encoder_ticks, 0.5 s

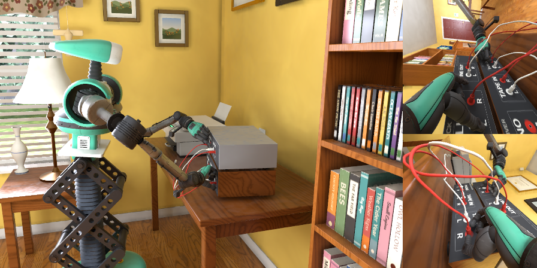R joints 76 54 -117 82 -131 -37 160, 565 -179 820, 76 31 -56, -3 89 45, 10, tips 18 29 106, 17 65 108, 7 43 74, -10 40 66, -21 39 59. L joints 27 20 -24 107 54 -54 -75, 561 28 952, 73 -17 -66, 3 97 -22, 71, tips 15 13 123, 15 -102 125, 6 -44 74, -10 -40 66, -21 -39 60. Torso joints 275. Base. Camera 315 -1656 1380, 12 97 -22, 99 -12 0
2918,2664,716,2976,557,1625,3865,10,18,29,106,17,65,108,7,43,74,-10,40,66,-21,39,59,2351,2277,1778,3260,2658,1438,1197,71,15,13,123,15,-102,125,6,-44,74,-10,-40,66,-21,-39,60,275,0,0,2048

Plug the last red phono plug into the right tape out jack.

2918,2664,716,2976,557,1625,3865,11,18,29,106,17,66,108,7,43,74,-10,40,66,-21,39,59,2343,2279,1778,3274,2652,1436,1206,43,15,-9,124,15,-86,125,6,-44,74,-10,-40,66,-21,-39,59,275,0,0,2048
